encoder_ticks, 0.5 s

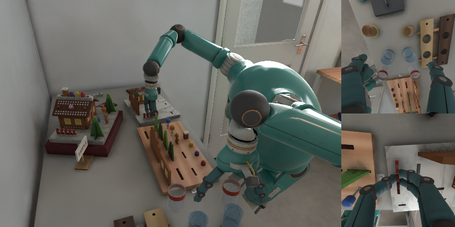R joints 136 67 -109 108 106 -71 135, 501 -183 35, 2 -5 -100, 29 -96 5, 1, tips 0 -11 145, 12 8 146, -12 8 146. L joints 142 118 -93 104 -73 109 13, 377 492 194, 1 0 -100, 100 -7 1, 126, tips 0 75 145, 12 -74 147, -12 -74 147. Torso joints 377. Base. Camera 593 865 652, -16 -85 -51, -99 17 3
3591,2811,811,3275,3251,1238,3585,1,0,-11,145,12,8,146,-12,8,146,3666,3394,992,3236,1217,3288,2199,126,0,75,145,12,-74,147,-12,-74,147,377,0,0,2048

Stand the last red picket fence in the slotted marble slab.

3586,2810,809,3275,3247,1242,3587,1,0,-12,145,12,8,146,-12,8,146,3666,3394,992,3236,1217,3288,2199,126,0,75,145,12,-74,147,-12,-74,147,377,0,0,2048
